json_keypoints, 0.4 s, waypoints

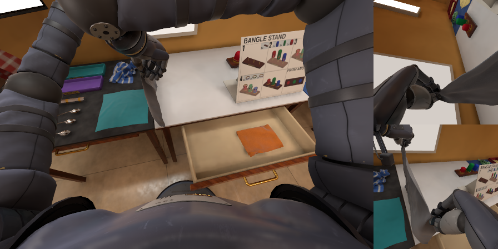R 449 103 1076, 17 32 -93, 83 -56 -4, 0, tips 15 44 124, 22 52 126, 5 49 126, -13 47 121, -28 49 109. L 793 158 1084, 68 2 -73, -32 90 -28, 0, tips 14 -47 123, 22 -52 126, 4 -45 125, -13 -47 122, -28 -49 109. Base. Head -3 58. Camera 119 -4 1302, 53 -3 -85, -5 -100 0
{"right": {"points": [427.9, 65.1, 1187.9, 440.5, 108.6, 1076.4, 457.0, 97.4, 1075.6], "thumb": [15.3, 43.9, 124.1], "index": [21.7, 52.1, 126.2], "middle": [4.9, 48.6, 126.0], "ring": [-12.6, 46.6, 121.5], "little": [-28.0, 49.2, 109.3]}, "left": {"points": [710.8, 156.0, 1171.7, 789.7, 167.0, 1081.4, 796.1, 148.9, 1087.0], "thumb": [14.2, -46.8, 123.2], "index": [21.6, -52.4, 126.2], "middle": [4.5, -45.5, 124.7], "ring": [-12.7, -47.3, 121.6], "little": [-28.1, -48.6, 109.4]}, "base": [0.0, 0.0, 0.000], "head": [-0.054, 1.012]}

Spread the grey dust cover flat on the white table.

{"right": {"points": [427.8, 65.1, 1188.0, 440.4, 108.6, 1076.5, 457.0, 97.4, 1075.7], "thumb": [21.0, 84.2, 98.7], "index": [18.5, 26.5, 113.0], "middle": [5.0, 34.7, 117.6], "ring": [-12.6, 46.5, 121.5], "little": [-27.5, 49.8, 109.3]}, "left": {"points": [710.8, 156.1, 1171.7, 789.7, 167.1, 1081.4, 796.1, 149.0, 1087.0], "thumb": [21.5, -84.4, 98.8], "index": [18.6, -26.5, 112.9], "middle": [5.2, -34.4, 117.7], "ring": [-12.7, -47.7, 121.6], "little": [-28.0, -48.5, 109.4]}, "base": [-0.1, 0.0, 0.000]}
